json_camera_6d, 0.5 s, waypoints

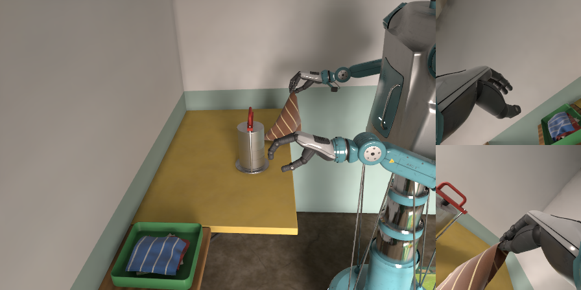R 337 -246 1630, -61 60 52, -76 -63 -16, 0, tips 15 38 126, 23 50 126, 4 51 127. L 161 41 950, -73 56 38, 67 67 32, 40, tips 15 -19 124, 21 -74 125, 4 -75 125. Base. Camera 865, -8 -87 -48
{"right": {"position": [0.337, -0.246, 1.630], "rotation": [-0.226, 0.491, -0.842, -0.761, -0.628, -0.161], "gripper": 0.000, "thumb": [0.015, 0.038, 0.126], "index": [0.023, 0.050, 0.126], "middle": [0.004, 0.051, 0.127]}, "left": {"position": [0.161, 0.041, 0.950], "rotation": [0.071, -0.488, 0.870, 0.675, 0.666, 0.318], "gripper": 0.040, "thumb": [0.015, -0.019, 0.124], "index": [0.021, -0.074, 0.125], "middle": [0.004, -0.075, 0.125]}, "base": [0.000, 0.000, 0.000]}

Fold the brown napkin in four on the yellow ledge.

{"right": {"position": [0.337, -0.289, 1.570], "rotation": [-0.157, 0.488, -0.859, -0.784, -0.590, -0.193], "gripper": 0.000, "thumb": [0.017, 0.060, 0.118], "index": [0.020, 0.038, 0.121], "middle": [0.004, 0.043, 0.123]}, "left": {"position": [0.161, 0.041, 0.950], "rotation": [0.071, -0.488, 0.870, 0.675, 0.666, 0.319], "gripper": 0.040, "thumb": [0.015, -0.019, 0.125], "index": [0.021, -0.075, 0.126], "middle": [0.004, -0.075, 0.125]}, "base": [0.000, 0.000, 0.000]}
